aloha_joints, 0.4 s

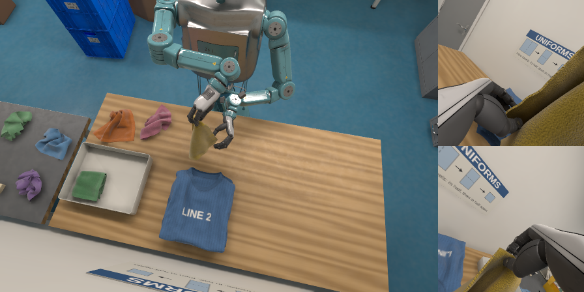R joints 110 -8 -90 75 39 -116 100, 565 17 1191, 41 -26 -87, 73 -48 49, 0, tips 15 43 122, 21 56 125, 2 58 126. L joints 31 26 -55 112 -36 -61 152, 557 72 992, 75 -64 -20, -65 -76 0, 20, tips 15 -30 124, 21 -64 125, 4 -66 125. Torso joints 326. Base. Camera 950 189 1982, -36 -9 -93, -21 98 -1
[0.532, 0.449, -0.956, 1.961, -0.634, -1.069, 2.660, 0.21, 0.015, -0.030, 0.124, 0.021, -0.064, 0.125, 0.004, -0.066, 0.125, 1.924, -0.148, -1.563, 1.317, 0.687, -2.018, 1.746, 0.00, 0.015, 0.043, 0.122, 0.021, 0.056, 0.125, 0.002, 0.058, 0.126, 0.326, 0.000, 0.000, 0.000]

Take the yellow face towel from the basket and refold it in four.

[0.532, 0.448, -0.956, 1.961, -0.634, -1.070, 2.660, 0.12, 0.015, -0.030, 0.124, 0.021, -0.064, 0.126, 0.004, -0.065, 0.125, 1.924, -0.149, -1.563, 1.316, 0.687, -2.018, 1.746, 0.00, 0.020, 0.075, 0.103, 0.020, 0.031, 0.112, 0.005, 0.043, 0.118, 0.326, 0.000, 0.000, 0.000]
